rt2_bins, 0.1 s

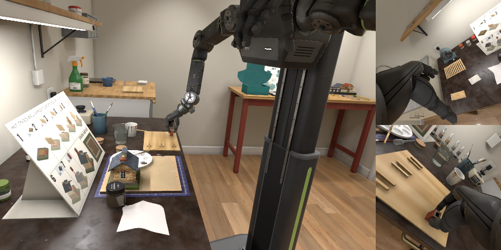R 230 -471 35, 0 0 -100, 97 -25 0, 6, tips 13 25 104, 13 50 105, 5 37 59, -8 34 52, -18 33 47. L 398 373 487, 0 0 -100, -100 0 0, 81, tips 13 10 103, 18 -89 104, 3 -90 105, -11 -90 102, -24 -88 86. Base. Camera 667 704 478, -39 -87 -31, -92 39 7

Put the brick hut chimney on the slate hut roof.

0 129 128 136 128 128 128 255 128 128 128 128 128 128 128 128 128 128 128 128 128 128 128 128 128 128 128 128 128 0 128 128 128 128 128 128 128 128 128 128 128 128 128 128 128 128 128 128
